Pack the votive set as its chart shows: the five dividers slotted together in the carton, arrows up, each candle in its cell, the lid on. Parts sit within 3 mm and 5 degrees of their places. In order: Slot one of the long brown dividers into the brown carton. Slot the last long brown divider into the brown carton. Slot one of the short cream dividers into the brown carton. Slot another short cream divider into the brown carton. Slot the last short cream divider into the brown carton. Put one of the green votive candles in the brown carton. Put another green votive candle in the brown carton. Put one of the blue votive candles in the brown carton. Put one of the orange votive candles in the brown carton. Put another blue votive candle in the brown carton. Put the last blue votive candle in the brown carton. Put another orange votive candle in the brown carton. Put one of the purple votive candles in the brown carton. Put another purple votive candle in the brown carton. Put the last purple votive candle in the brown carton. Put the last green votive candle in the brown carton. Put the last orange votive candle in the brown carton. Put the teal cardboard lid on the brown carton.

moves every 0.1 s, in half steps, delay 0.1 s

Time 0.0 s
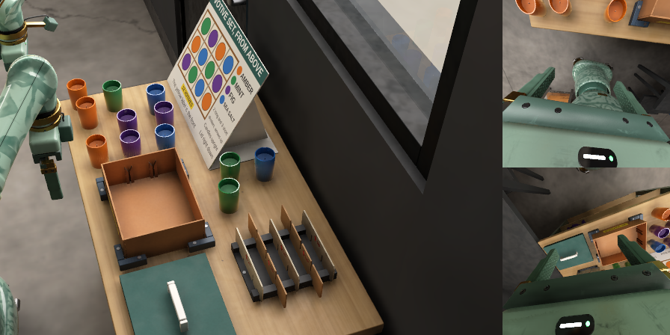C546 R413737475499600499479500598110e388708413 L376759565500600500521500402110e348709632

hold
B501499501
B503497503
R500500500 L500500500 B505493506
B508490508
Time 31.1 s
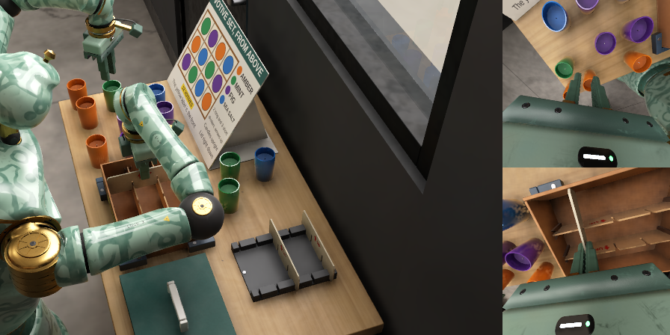C546 R442801531500600500534500406002e480765472 L417777597499600500465499406020e352740625

R499532499
R500528500
R500516500
R499506499500500500514
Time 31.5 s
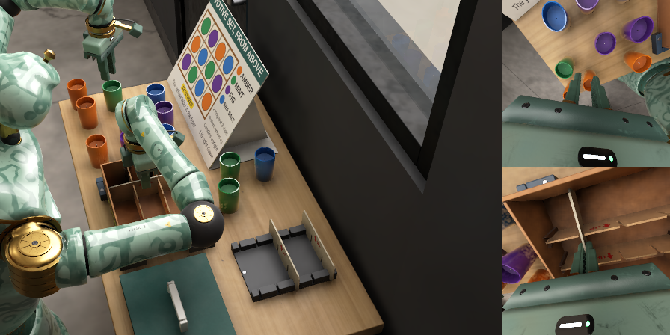C546 R442806531499600500534500406002e479769471 L417777597499600500465499406020e352740625

hold
hold
hold
hold
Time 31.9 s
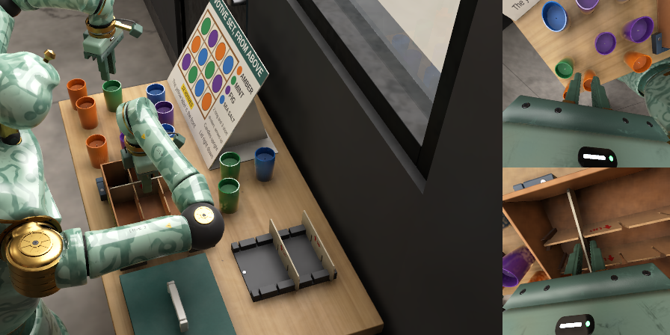C546 R442807531499600500534500406016e479769471 L416777597499600500465499406020e352740625

hold
R500462500
R501424499500498500500e499452507
R514406491500492500500e503438494
R529410481500484500500e506434476
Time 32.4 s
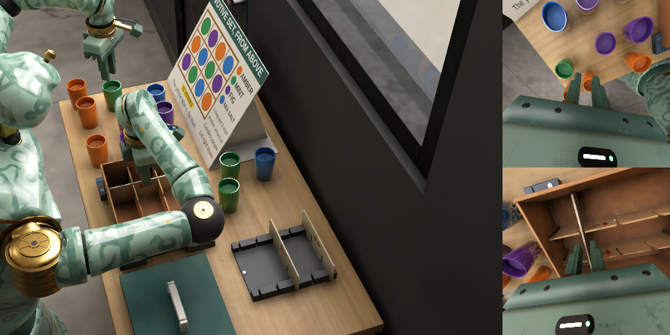C546 R443796531500600500535500406016e480761471 L416777597499600500465499406020e352740625

R549438469500472500500
R560468460500464500512
R565488457500462500500
R567496459500462500500
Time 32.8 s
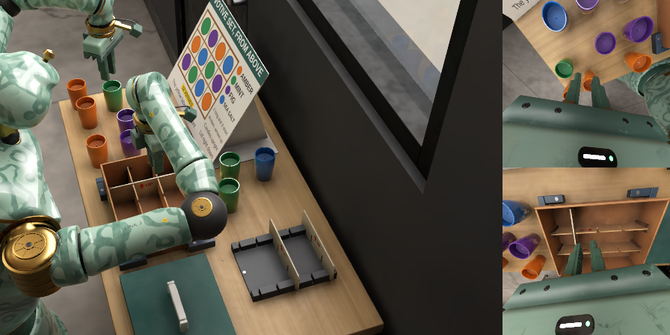C546 R454785524499600500555500416028e483752459 L417777597499600500465499406020e352740625

R568498457499462499500
R567498456500462497500
R565498457500462500500
R567500459500462500500
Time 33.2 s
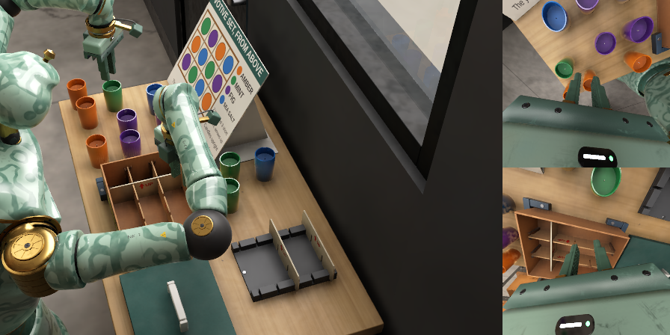C546 R469785515500600500576500436028e484749445 L416777597499600499465499406020e352740625

R568500457499462499500
R567498456500462497500
R565498457501462499500
R565498457500462500500
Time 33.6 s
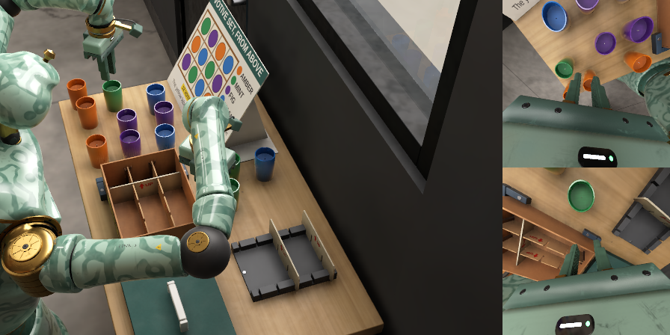C546 R485785505499600500593501463028e483746434 L417777597499600500465499406020e352740625

R565500457499462499500
R567498459499462499500
R565498457500462500500
R567498456501462499500
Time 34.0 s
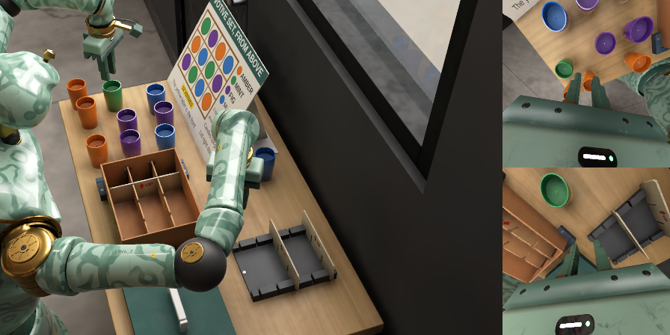C546 R499785497499600500599501488028e481744428 L417777597499600500465499406020e352740625

R565500457500462497500
R565500457499462499500
R563502460499464499500
R556506465499466499500
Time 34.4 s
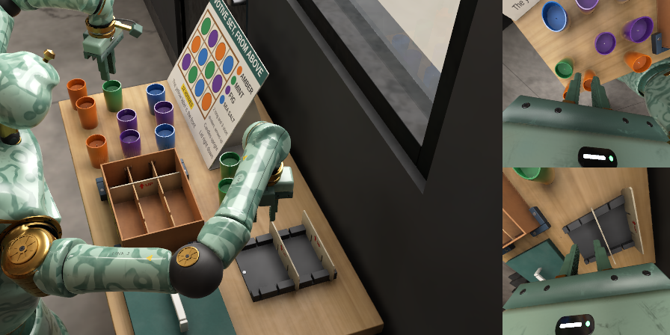C546 R515785488499600500598501519028e480743425 L417777597499600500465499406020e352740625

R539512474500476500500
R524514484500486500500
R511510491500492497500
hold
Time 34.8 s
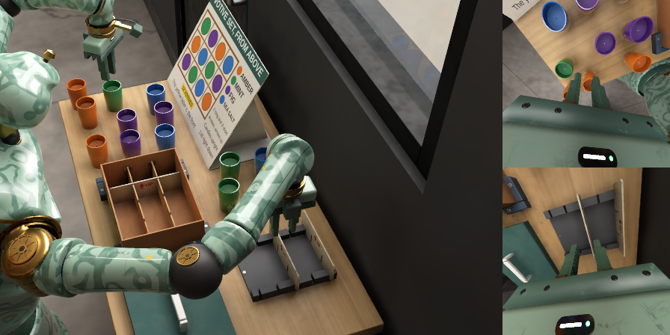C546 R521788484499600500595501532028e480744425 L417777597499600500465499406020e352740625

hold
hold
hold
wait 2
R499528501
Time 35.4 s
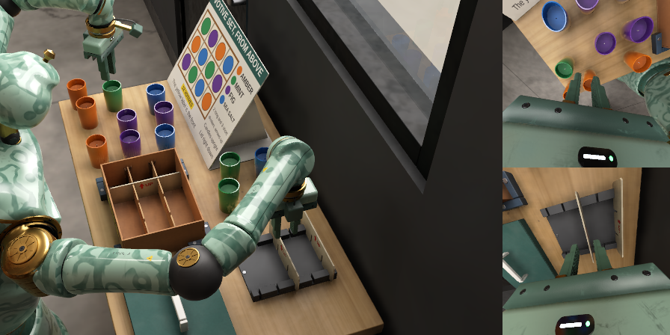C546 R521789484500600500595500532028e480744424 L417777597499600500465499406020e352740625

R500556503499500501500
R501566501
R499558501e506540494
R497544500
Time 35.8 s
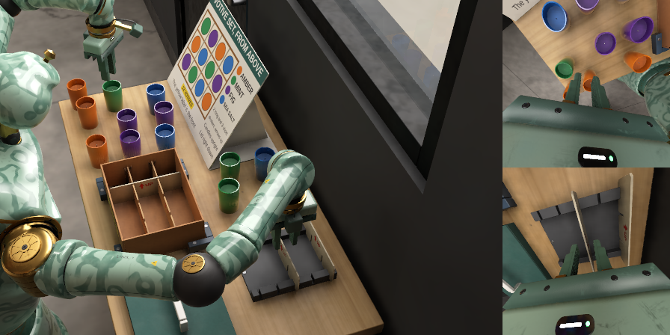C546 R521801484499600499595501533028e482751424 L417777597499600500465499406020e352740625

R499532499
R500516500
R499504499
hold
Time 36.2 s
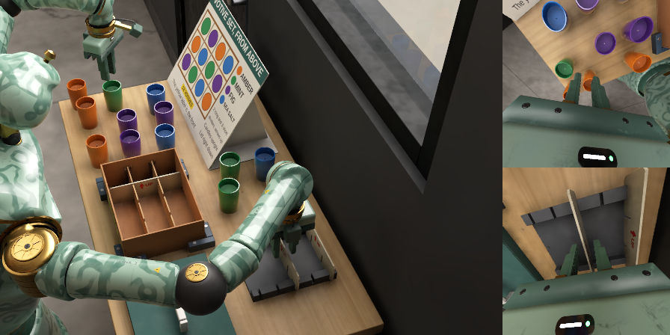C546 R522806484499600500595501532028e482754424 L417777597499600500465499406020e352740625

R499498499500500500472
hold
hold
hold
hold
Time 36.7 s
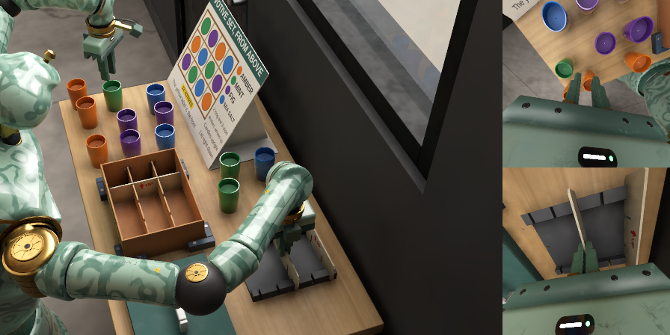C546 R522805484499600500595501533002e482754424 L417777597499600500465499406020e353740625

hold
R499464501
R497428500
R493404502500502500500
R487402505500506500500
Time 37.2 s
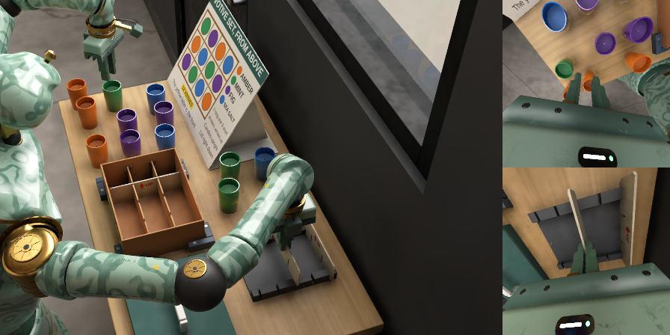C546 R521793484500600500595501532002e481747424 L416777597499600500465499406020e353740625

R469422515500518500500
R450448524500530500500
R440472528500536500500
R438486527501536501500
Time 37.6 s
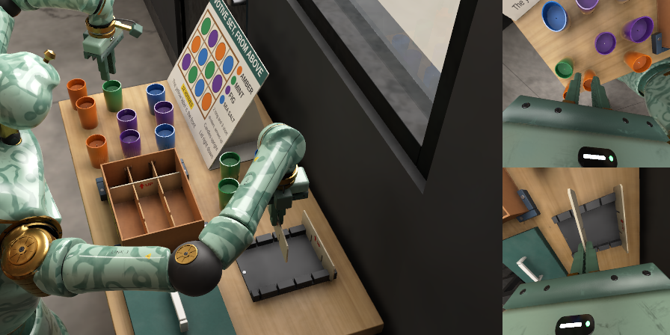C546 R512780489500600500599500513002e480741425 L417777597499600500465499406020e353740625

R438496527501536501500
R438498527500536500500
R440498528500536500500
R440498528501536501500
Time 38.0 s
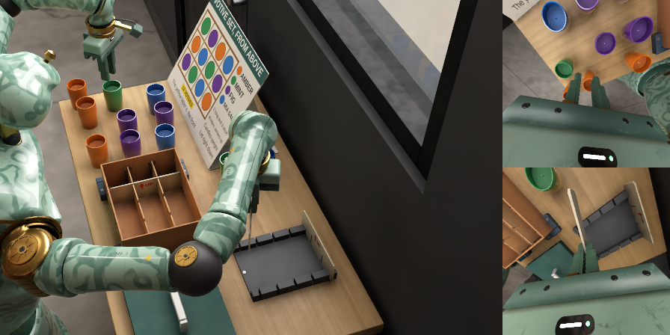C546 R500780494500600499599500489002e480742426 L417777597499600500465499406020e353740625

R438500527501538501500
R438500527500538503500
R440498528499536501500
R440498528500536500500
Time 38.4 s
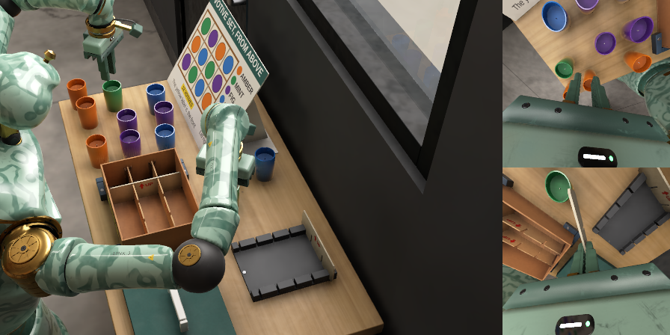C546 R487780500499600500592500462002e482744430 L417777597499600500465499406020e353740625

R438498527500536500500
R438498527501536501500
R438498527501536501500
R438498527500536500500
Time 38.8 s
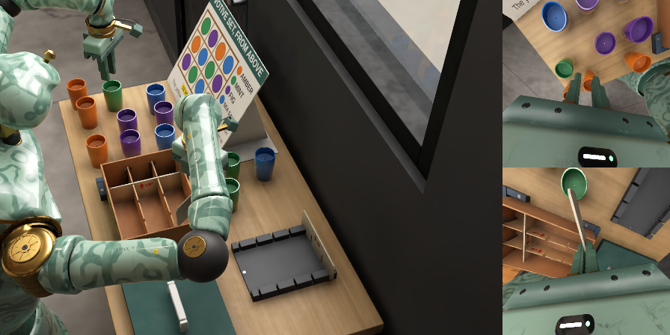C546 R474780505500600500578500438002e483746437 L417777597499600500465499406020e353740625

R438500527500536500500
R437500528501536501500
R438500527500538503500
R440500528499536501500
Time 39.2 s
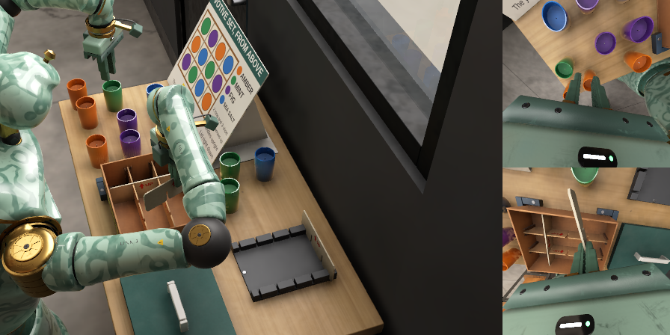C546 R459780512500600500555500417002e483748448 L417777597499600500465499406020e353740625

R443506526500534500500
R450510521500530500500e498528548
R464518515501522501500e498530537
R478522509501512501500
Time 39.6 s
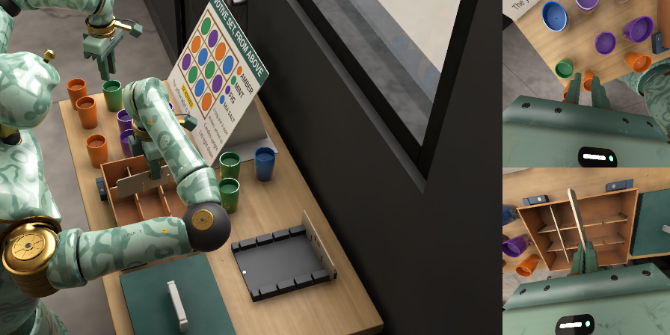C546 R448783517500600499536500407002e483753458 L417777597499600500465499406020e353740625

R489514503500506500500
hold
hold
hold
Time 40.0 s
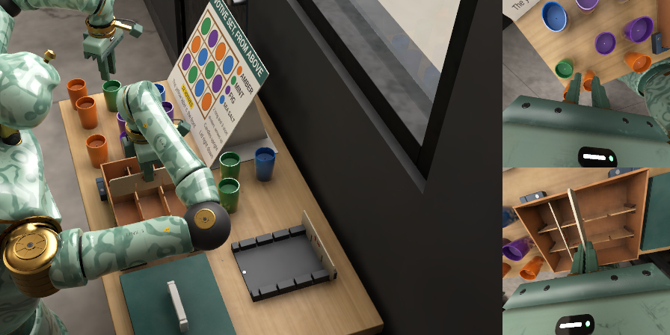C546 R447784517500600499534500406002e483754459 L417777597499600500465499406020e353740625

hold
R500498500
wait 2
R499516499
R499534499
R499546499
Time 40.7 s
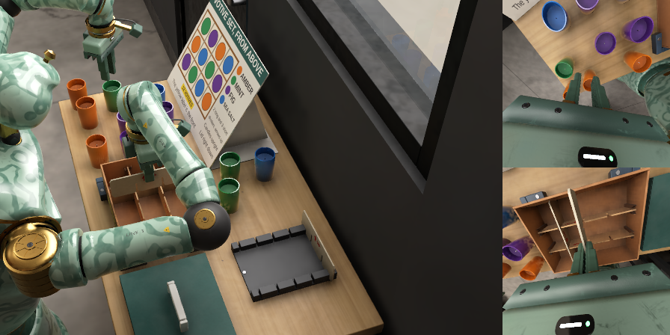C546 R447787517500600499534500406002e483757459 L416777597499600500465499406020e352740625

R497548500
R499546501
R500542500
R500538497
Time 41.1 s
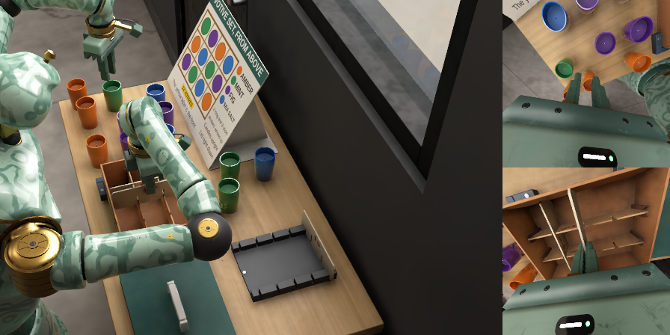C546 R447797517499600499534500406002e484764458 L417777597499600500465499406020e352740625

R499534499
R500532500
R499528499
R499516499
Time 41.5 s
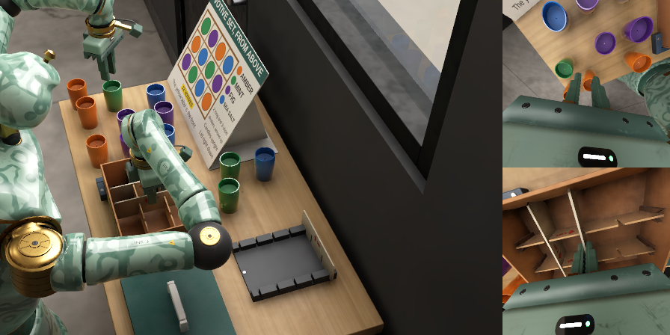C546 R447805517499600499534500406002e483769457 L417777597499600500465499406020e352740625

R499506499500500500514
R500502500
hold
hold
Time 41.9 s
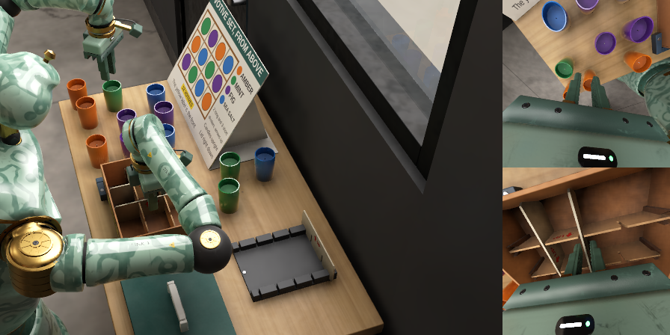C546 R447807517499600499534500406016e483770457 L417777597499600500465499406020e353740625

hold
hold
R499462499
R501424499500498500500
R515406495500492500500e500438497
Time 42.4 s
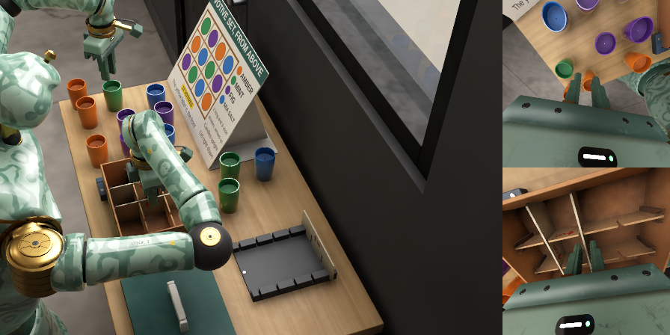C546 R447799517499600499534500406016e484764458 L417777597499600500465499406020e353740625

R534412488500482500500
R556440482500472500500
R573468478500466500512
R580488474500462500500
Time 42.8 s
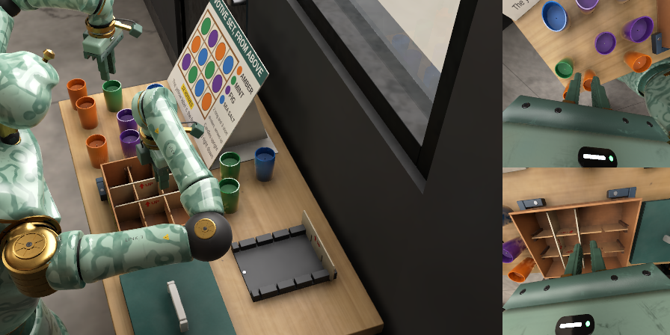C546 R461785513499600499554500416028e484753450 L417777597499600499465499406020e352740625

R580496474501462499500
R579498475500462497500
R579498475500462497500
R579500475501462499500
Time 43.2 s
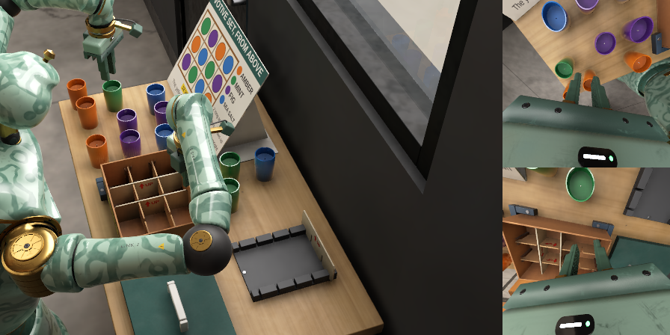C546 R476785509499600500574500433028e483749439 L417777597499600500465499406020e352740625

R579500473500462500500
R580498474499462499500
R579498475500462497500
R579500475500462497500
